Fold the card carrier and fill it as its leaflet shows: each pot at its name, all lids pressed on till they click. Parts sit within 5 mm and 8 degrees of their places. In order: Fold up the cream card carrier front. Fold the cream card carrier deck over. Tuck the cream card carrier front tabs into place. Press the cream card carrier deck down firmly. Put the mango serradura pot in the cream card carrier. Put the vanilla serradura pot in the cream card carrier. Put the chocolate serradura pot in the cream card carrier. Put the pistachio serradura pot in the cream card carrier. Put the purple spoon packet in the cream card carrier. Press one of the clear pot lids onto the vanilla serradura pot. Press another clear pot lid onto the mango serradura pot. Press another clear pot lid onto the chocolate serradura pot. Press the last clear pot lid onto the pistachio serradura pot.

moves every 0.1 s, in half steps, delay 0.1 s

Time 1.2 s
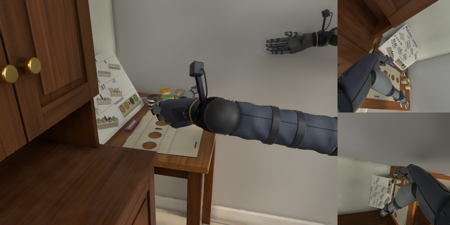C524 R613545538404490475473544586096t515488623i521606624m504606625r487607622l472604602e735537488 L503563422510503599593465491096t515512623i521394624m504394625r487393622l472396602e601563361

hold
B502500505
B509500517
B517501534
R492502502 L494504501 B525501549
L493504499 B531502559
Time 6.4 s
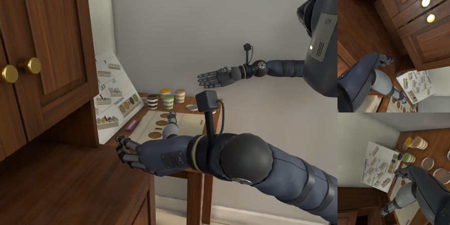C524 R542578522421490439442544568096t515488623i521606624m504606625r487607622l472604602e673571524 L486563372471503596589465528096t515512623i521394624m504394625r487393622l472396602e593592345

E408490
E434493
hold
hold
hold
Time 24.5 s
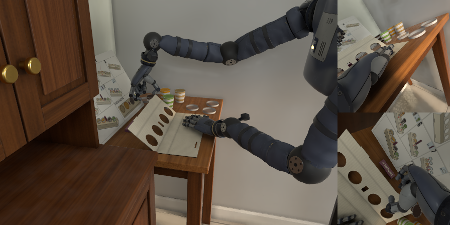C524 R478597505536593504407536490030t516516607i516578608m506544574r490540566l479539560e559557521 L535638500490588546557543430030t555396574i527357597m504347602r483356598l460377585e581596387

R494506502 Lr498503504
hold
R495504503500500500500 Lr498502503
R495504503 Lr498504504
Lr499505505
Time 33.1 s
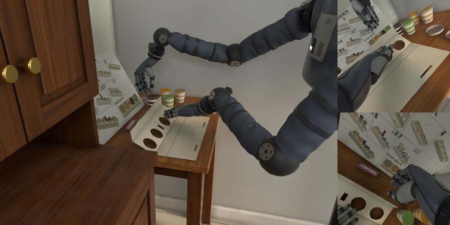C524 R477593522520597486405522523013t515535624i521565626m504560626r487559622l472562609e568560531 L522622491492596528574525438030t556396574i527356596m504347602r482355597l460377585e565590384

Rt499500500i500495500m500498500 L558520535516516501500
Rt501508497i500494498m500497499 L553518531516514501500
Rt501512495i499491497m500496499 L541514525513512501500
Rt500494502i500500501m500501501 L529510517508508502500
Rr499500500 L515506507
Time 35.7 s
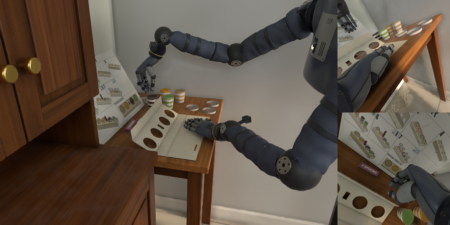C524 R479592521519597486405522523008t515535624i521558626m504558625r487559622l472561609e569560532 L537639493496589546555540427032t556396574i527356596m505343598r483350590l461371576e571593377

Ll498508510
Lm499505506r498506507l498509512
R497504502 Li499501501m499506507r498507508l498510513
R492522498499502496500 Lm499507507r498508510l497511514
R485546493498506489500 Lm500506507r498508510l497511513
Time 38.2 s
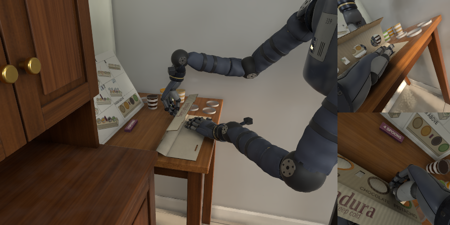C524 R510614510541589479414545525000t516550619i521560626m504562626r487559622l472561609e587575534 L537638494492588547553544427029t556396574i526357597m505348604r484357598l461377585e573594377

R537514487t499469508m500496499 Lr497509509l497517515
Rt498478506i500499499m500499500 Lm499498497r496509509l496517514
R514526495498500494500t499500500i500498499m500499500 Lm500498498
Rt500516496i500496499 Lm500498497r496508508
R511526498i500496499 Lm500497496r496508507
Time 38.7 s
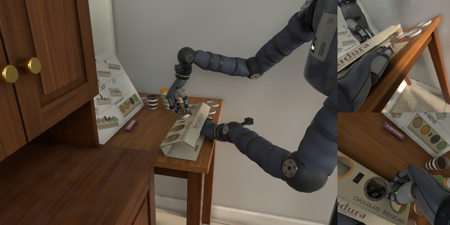C524 R513612509540589480414544525011t515533625i521557625m504559624r487559622l472561609e590575535 L538638494491588547553544427029t556396574i526357597m504348605r484357599l461377586e574594377

Rt501513496m500499500 Lm500497496r495508507l496516513
Rt500505498i500496499 Lm500498497
Rt500501499m500500501 Lm500500499r495507507l495516513
Lr495507506
Lm500498497r494506506l495516512
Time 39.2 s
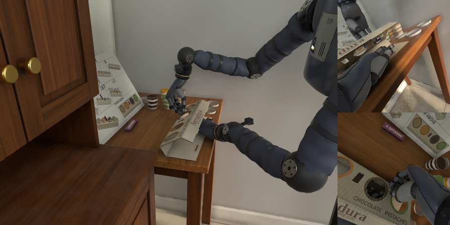C524 R513612509540589479414544525000t516544621i521556625m504558623r487559622l472561609e590575535 L538638494491588547553544427028t556396574i526357597m504349606r483357599l460377585e574594377

Rt500502500m500500501
Ri500496499 Lm500497496
R512522496499500498500t500501500i500497499m500501501r500501500l500501500 Lm500497496r495506506
R513514498502504511500t499491502i500505501m500507502r500507500l500507501 Lm500497495l495517513
R513508498505506518500t499478503i500516501m500512502r501510500l499515501 Lm500497495r495506506l495517514
R507508500505504514500t499471504i500521501m500517502r501514500l500517500 Lm501497495l495516513
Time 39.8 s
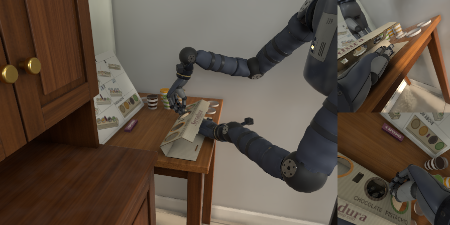C524 R514612509533592480412538528000t516545621i521558625m504561624r487563622l472565610e595577536 L538638494492588547552544427029t556396574i526357597m504348604r482356598l460377585e573594377

R498510501503500508500t499467504m500517501r500511500l500513499 Lm501496494
R494512502502500503500t498467503m500510500r500510500l501506499 Lm500498496r496506506l496517514
R494514502t498471501m500504500 L497540495m500500499r497506506l496518514
R494514502499500498500t498477500 Ll496518515
R491516504497500492500t499484499m500499500 Lm500499498
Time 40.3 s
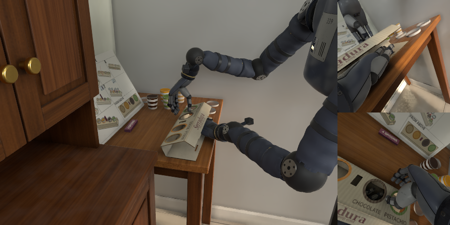C524 R513612509527595483410531530051t515512624i521578626m504578625r488578622l472580609e596577536 L538638494492588547552544427029t556396574i526357597m504348604r481355598l459377584e573594377

R489518505494500485500t499491499 Lm500498497l496518515
R489518505492500478500t500497500 Lm500498496r497505505
R489520505492500474500t500501501 Lm500497496
R491520504492498471500t500504501 Lm500497495r498505505
R492518503491498472500t500506501 Lm500497495r498505504
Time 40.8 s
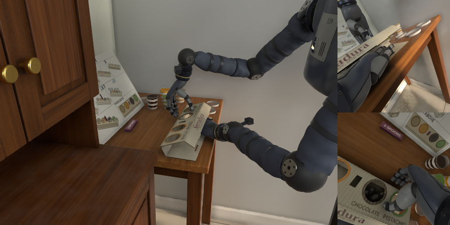C524 R512614509543587477417548528060t515503624i521578626m504578625r488579622l472580609e587575533 L538638494491588547552544427029t556396574i526357597m505348605r481356598l459377585e573594377

R497516502492500474500t499509500 Lm500497494
R498512501494500480500t500510500 Lm500500498l497518515
R498508501496500488500t500511500 Lm500500499l497519515
Rt500511500 Lm500501501r498504505
R497510502499500498500t500510500 Lm500498497
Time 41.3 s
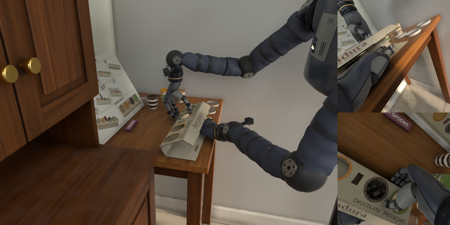C524 R513615509558577472427564524053t515510624i521578626m504578625r488579622l472580609e581573531 L538638494491588546553544427029t556396574i526357597m505349605r482356598l459377585e573594377

Rt500510500
Rt500509499 Lr499504505
Rt500509499 Lm499497496r499504504
Lm499497495l497519514
Rt501508499 Lm499497495r499503503l498519514
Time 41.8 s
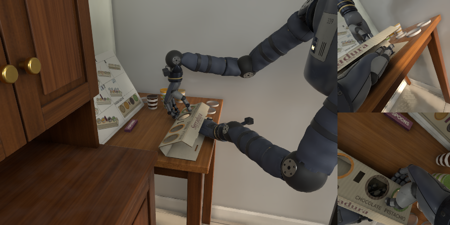C524 R513615508558576472427565524048t515515624i521578626m504578625r488579622l472580609e581573530 L538638494491588546553544427029t556396574i526357597m505349605r482356598l459377585e573594377

Lm500497494r499504504
Lm500497494l498519515
Lm500496493r498504504l498518515
R495508503 Lm500498497
R503502501t501506500 Ll497520516
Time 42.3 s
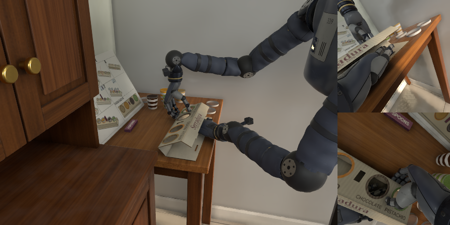C524 R513615509558576472427564524046t515517624i521578626m504578625r488579622l472580609e581573531 L538638494492588546553543427030t556396574i526357597m504347603r483355597l460377584e573594377

R515492497 Lr498504504l497520516
R523488494 Lm500499498l497519516
R529488492500500500500t501502500i500497499r500498499
R533492492501500502500m500495499r500496499
R533498492501500504500t501500500i499493499m500493499 Lm500498497r497504504l497519515
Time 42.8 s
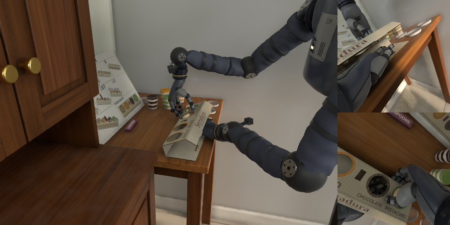C524 R519611507557578473426563524048t515520624i522583625m504584626r488582622l472580609e586575533 L537638494491588547553544427029t556396574i526357597m505348604r483356598l461377585e574594377

R524502493t500503500i499498500m500497499r500499500 Lm500498496
Rt500506499i499496500r500499500 Lr497504505
Lm499497495
Rr500499500 Lm499497495r497503504
R503506501501500497500 Lm499497495r496503504
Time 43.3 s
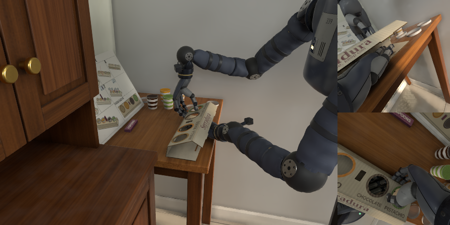C524 R522611506555579473424561524045t516526623i521583625m504587626r488584622l472580609e589575534 L537638494491588546553544427029t556396574i526357597m504348604r483355598l461377585e574594377

R495508503500500500500t500497501i500497500m500494500r500499500l500501500 Lr496503503
R486508507499502503500t499489501i501500500m500497500r500501500l500505500 Lm500498497
R478506510498502504500t499483501i500503500m500500499r500503500l501506500 Lr497504504
R472504512499502506500t499483501i500504500m500502500r500504500l500508500 Lm500497496r497503503
R461498514501502512500t500485500 Lr497502502
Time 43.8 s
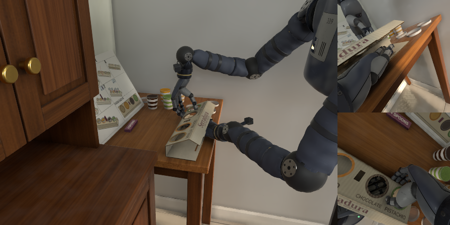C524 R518611507551581473422557525058t515512625i521585625m504586625r487586622l473587609e588575534 L537638494492588547553544427029t556396574i526357597m504348604r482356599l461377585e573594377

R454490515501502516500t500490499
R451482517499504520500t500493499 Lm500498497
R448478519499504523500 Lr497502501
R447478522498504526500t501498500 Lr497502501
R446480520497506527500t501500500 Lm500498497r497502501
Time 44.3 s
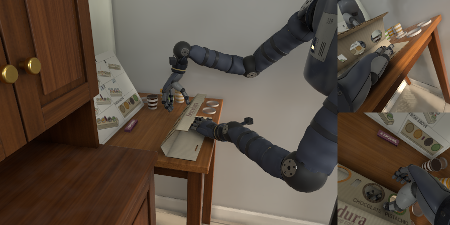C524 R506606511534590472413542528069t515502624i521586625m504587626r488587622l472589609e586573534 L537638494492588547553544427029t556396574i526357597m504348604r482356598l461377585e573594377

R452486519497506524500t500502501 Lr497502500
R461494514498502518500t500504501 Lr497501499
R475500510500502510500 Lm501498496r497500498
R487502506501502504500t500503500 Lm501498496r497499497
Lm501498495r497499496l496518515
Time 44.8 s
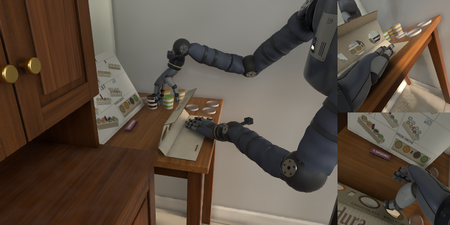C524 R498603514520593470409529530066t515506625i521586625m504587626r488587622l472589609e586573534 L537638494492588546553544427029t556396574i526357597m504348604r482355598l461377585e573594377

Lr497498495
Lm500498496r498498495l496518515
Lm499499500r499499496
R494506502 Lm499502503r501501501
R492510503 Lm500501502r503504506
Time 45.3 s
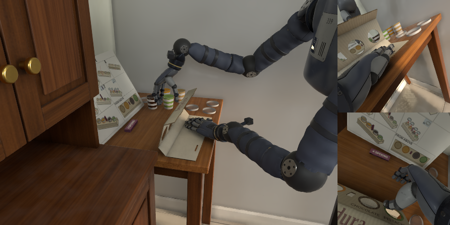C524 R498603514520593470409529530065t515507625i521586625m504587626r488587622l472589609e586573534 L538639493492588546553543427030t556396574i526357597m504346601r480353592l461375583e573594377

R491510504
Lr502501504l495520517
hold
Lr501501502l495521517
Lr501501501
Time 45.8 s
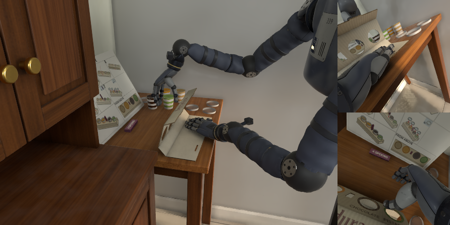C524 R497603514520593470409529530065t515507625i521586625m504587626r488587622l472589609e586573534 L538639494492588546553543427030t556396574i526357597m505346601r482353595l461375583e573594377

L498532497r501503503e460484501
L498520497r501501502l494522517
L499506498r501502502l494522516
L501490497
L499482496r499499498
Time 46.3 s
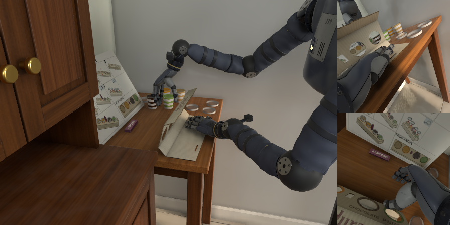C524 R497604515520593470409529530065t515507625i521586625m504587626r488587622l472589609e586573534 L538635494495589544554540426030t556396574i526357597m505346601r483356599l458384592e569592376

L498480494r499499498l496515509
L499484496l496508505
Ll501503502
Ll503498500
Ll505496499
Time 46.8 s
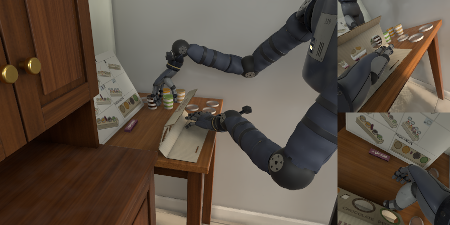C524 R496604515520593470409529530065t515507625i521586625m504587626r488587622l472589609e586573534 L538631493499590543556536425030t556396574i526357597m505346601r482355597l456393598e566591375

Ll504497499
R500502500 Ll502497498
L500500500l502497497
Ll503494495
L507500500498498501500l501491492
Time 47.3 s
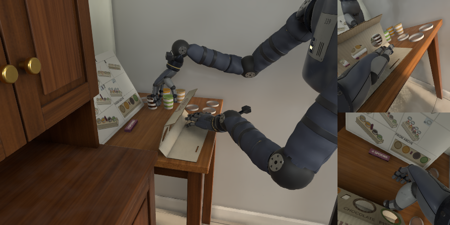C524 R496604515520593470409529530065t515507625i521586625m504587626r488587622l472589609e586573534 L538631493500591542557535425030t556396574i526357597m505346601r482355597l461387594e565590375

L522500497495492503500
L541498496492486506500l498494494
L559500494488480511500l499497496e585532514
L570500493486476512500e600530521
L573500493485474513500i501500500e606524527
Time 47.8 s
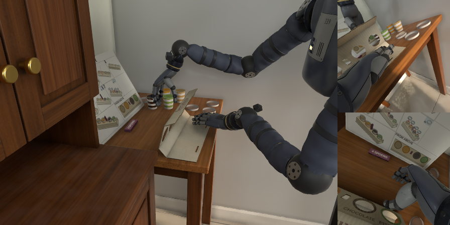C524 R496604515520593470409529530065t515507625i521586625m504587626r488587622l472589609e586573534 L549631491489593534565533431030t556396574i526357597m505346601r482355597l460378586e583597378

L561510494486478512500e587514525
L537530497491486508500e555506516
L516546499e527502508
L504550499498498501500e512500504
L502540499
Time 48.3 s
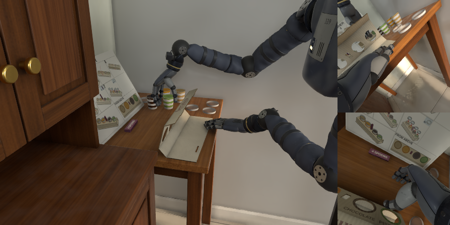C524 R496604515520593470409529530065t515507625i521586625m504587626r488587622l472589609e586573534 L558638490478594527570534437031t556396574i527356596m505344598r482353594l460377584e597599382

L502530496m500503504r500501502l499499500
L501524497i499501502r500502503l499500501
Li499502503l500502503
Li499503504m500507509r500505506
R507500495 Li499502502m500508510r500505507l500503504
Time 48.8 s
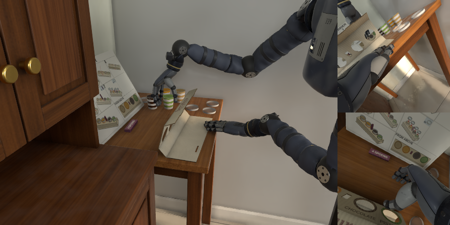C524 R497604515520593470409529530065t515507625i521586625m504587626r488587622l472589609e586573534 L558640490476593528569537438033t556396574i527355595m504342596r482351591l460374582e598599381

R523500487 Li499502502m500509511r501506508l500503504
R542502480499498498500 Li499503503m500510511r501507509l500503504
R556504479498498494500 Li499504504m500510511r501509511l500504504
R563512479496500491500 Li499504504m500511511r501510511
R564522480496500488500 Li499503504m500510511r501510511l500503503
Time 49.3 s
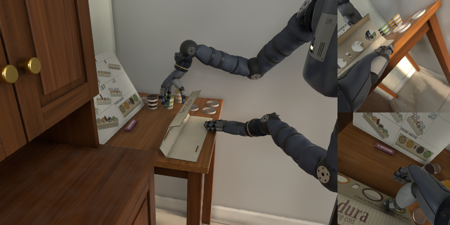C524 R509605509523592469410532529063t515509624i521586625m504587626r488587622l472589609e594577536 L557639491475592529569538438031t556396574i527357597m504344599r482353594l460376584e598599382

R558530482496500488500t500498500 Ll500504504
R547536487496500491500 Li499503504l500504504
R538536488497500492500t500497500 Li499502503m500510511l501504504
R532530490498500494500t500496500e526504506 Lm500511511r502510510l501504505
R530522491t500496500 Li500502501m501511512r502510510l501503504
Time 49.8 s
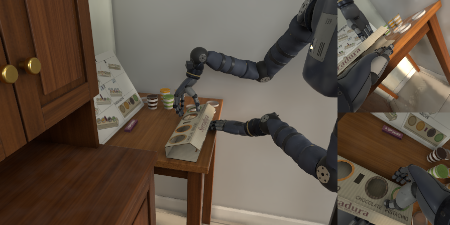C524 R521612505530589467413540528064t515508624i521586625m504587626r488587622l472589609e603579537 L557639491475592529569538438030t556396574i527357598m504345600r482354596l460378585e598599381

R530514491 Li499505505r502510510
R529512492t499498500 Li500501500m500511511r502510510
Rt500503500i500498500m500498500r500499500l500495500 Lm500511511
Rt500509500i500494500m500496500r500499500 Li500499498
Li500499498r501509510l500502502
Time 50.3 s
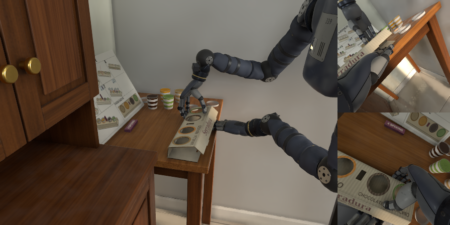C524 R525613504529590467412539529070t516505624i521589625m504591625r488591621l472586609e607580538 L558639491474592530568539438029t556396574i527359600m505346602r483355597l460378586e598599381

Rl500499500 Li499499497
Rl500498500 Li499499497
Li499499496m499511510r501509509
R506512498 Li500499495r501508508l500501501
R500508500500500500500 Li500498495
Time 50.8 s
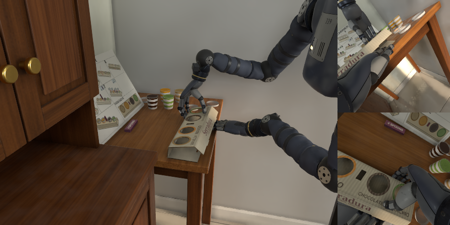C524 R525613504529590467412539528069t516506624i522589625m504591625r488591621l472586609e607580538 L558639490474592529568539438029t556396574i527358597m505346601r482354597l460378586e599599381

R494506502501500502500 Li500499497r501510510
R489502505501500504500 Li500498500m499512512
R489500505502500506500 Lr501511511
R492500503t499507500i499495500m500496500r500498500l500498500 Lm499512512l499502502
Rt499506500i500495500m500496500 L499518496i500501502
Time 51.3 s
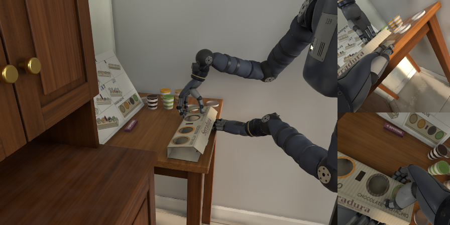C524 R523613505526591468411536529061t516510625i521585625m504587625r488589621l472584609e607580538 L558639491474592529568539438031t556396574i527355595m505346601r483355597l460378586e598599381

Rt499506500 L499502496
Ri500496500r500499500l500498500 L499488496m498512512l500501501
Rt499504500 L501476497l500499499
Rt499503500i500498500 L501476497m498508507
Rt499502500 L499486498m498507506r500503502l500498498
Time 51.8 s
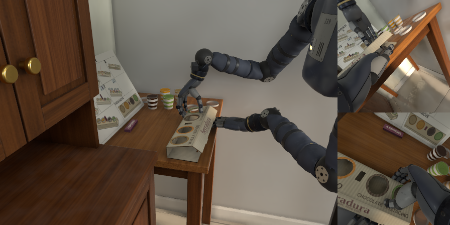C524 R523612505527591468411536529060t517510625i521584625m504586626r488588621l473582609e606580538 L558634490478594526570534437026t556396574i527356596m505355611r483364606l460378586e597599381

Rt499501500m500499500 L505492497m498504503r499498497
Ri500499500 L520494494m498501501r499492493
L539496486m499499499r499494495e520502484
L557494480m500498498r500496496e530502477
L563494476m501493493r500496495e538500474
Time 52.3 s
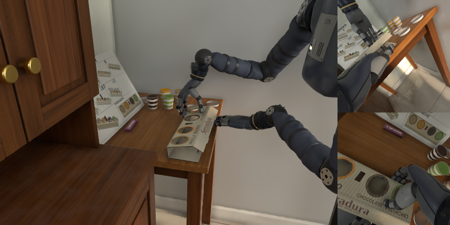C524 R523612505527591468411536529060t516509625i521583625m504585626r488588621l473581609e606580538 L566633487479594526571533437025t555396575i527356597m503356612r482359602l460377585e601599378

L565494475m501491492r500496496
Rt499501500 L551486479m501492492
L531472488
L512470496m501497496
L503484501m500497497
